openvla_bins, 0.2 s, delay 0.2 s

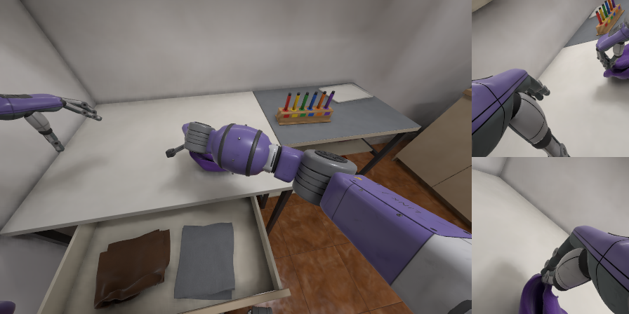R -166 -49 607, -11 43 90, -37 -85 36, 0, tips 16 44 124, 22 52 126, 3 48 126, -13 47 122. L -433 -71 433, 8 52 85, -43 79 -44, 96, tips 15 12 123, 21 -106 124, 4 -106 125, -13 -107 122. Base. Head 0 49. Camera 1331, 0 -66 -75

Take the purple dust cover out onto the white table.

107 141 137 128 124 126 0 128 128 128 128 128 128 128 128 128 128 128 128 128 128 128 128 128 128 255 128 128 128 128 128 128 128 128 128 128 128 128 128 128 128 128 128
